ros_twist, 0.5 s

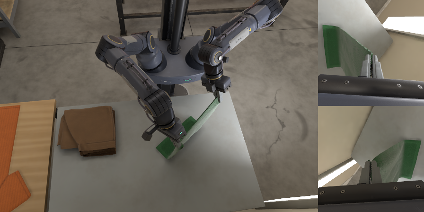R 636 -109 1206, 37 32 -87, -66 -57 -49, 3. L 457 101 1205, 37 32 -87, 67 56 49, 3. Base. Camera 856 -237 1998, -44 9 -89, 11 99 4

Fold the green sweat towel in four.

right_twist: {linear: {x: 0.072, y: 0.062, z: -0.082}, angular: {x: 0.06, y: -0.08, z: -0.01}}
right_gripper: {position: 0.001}
left_twist: {linear: {x: 0.072, y: 0.063, z: -0.082}, angular: {x: 0.06, y: -0.08, z: 0.00}}
left_gripper: {position: 0.002}
cmd_vel: {linear: {x: 0.000, y: 0.000}, angular: {z: 0.000}}
